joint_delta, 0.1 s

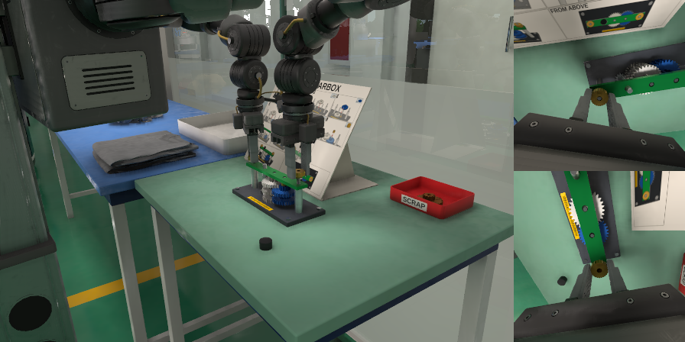R joints 95 18 -116 114 -66 -5 -81, 439 -139 911, 0 0 -100, 100 -9 0, 28. L joints 90 6 -110 101 -70 -4 156, 455 51 901, 1 0 -100, -48 -88 -1, 28. Torso joints 792. Base. Camera -143 -775 1220, 56 76 -33, 80 -60 -5

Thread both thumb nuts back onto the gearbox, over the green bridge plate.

R506496485503514499264472 L503504505504500507500472 B500500500
